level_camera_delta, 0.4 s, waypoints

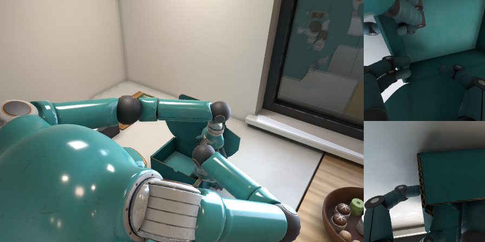R 103 829 800, 13 92 38, -83 -10 55, 11, tips 0 -13 126, 12 15 130, -12 14 130. L 102 761 874, -10 98 17, -68 -20 71, 43, tips 0 31 130, 12 -29 131, -12 -30 130. Base. Camera 847, 0 56 83, 100 -1 0

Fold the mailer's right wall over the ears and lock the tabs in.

R499502500500500501489t500508497i500489494m500489494 L499501499t500500500i500500500m500500500 B500500500
